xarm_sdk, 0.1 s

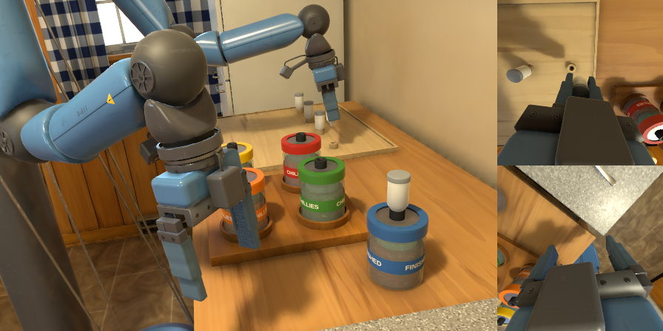R 370 -430 125, 11 -8 -99, -60 -80 0, 94. L 629 152 108, 17 -2 -98, -11 -99 0, 28. Base. Camera 416 -826 410, -1 92 -39, 99 -4 -10
right.set_servo_cartesian([370.4, -430.2, 125.0, 180.0, -8.1, -36.8])
right.set_gripper_position(850)
left.set_servo_cartesian([629.3, 151.5, 108.0, -180.0, -10.1, -6.4])
left.set_gripper_position(256)
base.move(0.0, 0.0, 0.0)

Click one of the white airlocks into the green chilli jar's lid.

right.set_servo_cartesian([370.4, -430.4, 124.9, 180.0, -8.1, -36.8])
left.set_servo_cartesian([619.2, 113.4, 135.3, -180.0, -10.1, -10.6])
left.set_gripper_position(167)
base.move(0.0, 0.1, 0.0)
